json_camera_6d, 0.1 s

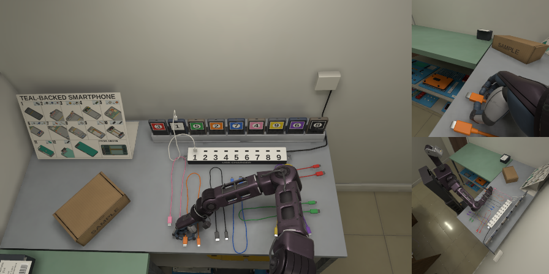R -76 379 1235, 3 90 44, -99 -2 11, 8, tips 15 24 91, 15 54 92, 6 37 62, -8 34 56, -18 33 50. Base. Camera 1240, -8 -52 -85
{"arm": {"position": [-0.076, 0.379, 1.235], "rotation": [-0.109, 0.435, -0.894, -0.994, -0.025, 0.109], "gripper": 0.008, "thumb": [0.015, 0.024, 0.091], "index": [0.015, 0.054, 0.092], "middle": [0.006, 0.037, 0.062], "ring": [-0.008, 0.034, 0.056], "little": [-0.018, 0.033, 0.050]}, "base": [0.000, 0.000, 0.000]}

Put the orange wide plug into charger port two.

{"arm": {"position": [-0.076, 0.379, 1.233], "rotation": [-0.108, 0.435, -0.894, -0.994, -0.023, 0.109], "gripper": 0.004, "thumb": [0.014, 0.026, 0.090], "index": [0.015, 0.049, 0.092], "middle": [0.006, 0.037, 0.062], "ring": [-0.008, 0.034, 0.056], "little": [-0.017, 0.033, 0.050]}, "base": [0.000, 0.000, 0.000]}
